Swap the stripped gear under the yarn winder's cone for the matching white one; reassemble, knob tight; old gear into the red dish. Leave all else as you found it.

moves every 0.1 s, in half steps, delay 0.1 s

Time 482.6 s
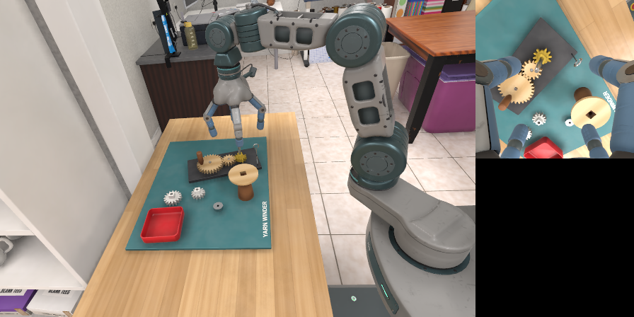C539 R489611427500600499513499401109t500437658i565500658m500565658r436500658e552546392

R497524538502492500500t500511500i489500500m500488500r512500500
R499516514502496500500t500512500i489500500m500488500r512500500
R499506504t500512500i488500500m500488500r512500500
R500500500t500512500i488500500m500488500r512500500
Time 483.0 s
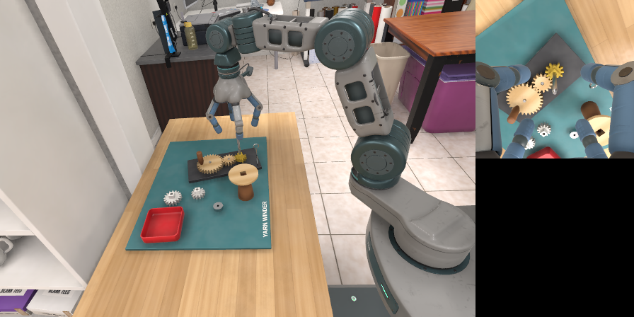C539 R489614433500600500517500401082t500451658i553500658m500552658r450500658e550547395

Rt500513500i488500500m500488500r512500500
Rt500513500i487500500m500487500r513500500
Rt500513500i487500500m500487500r513500500
Rt500506500i487500500m500487500r512500500
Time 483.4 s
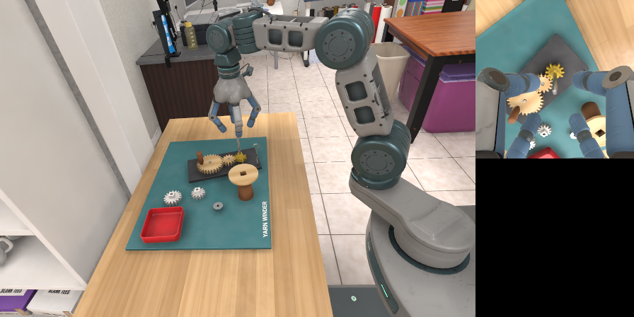C539 R489614433500600500517500401056t500464658i540500658m500539658r462500658e550547394

R500514500t500506500i493500500m500494500r506500500
R500534500i493500500m500494500r505500500
R500552500t500504499i496500498m500496498r504500498
R500562500t500507497i490500496m500490496r510500496
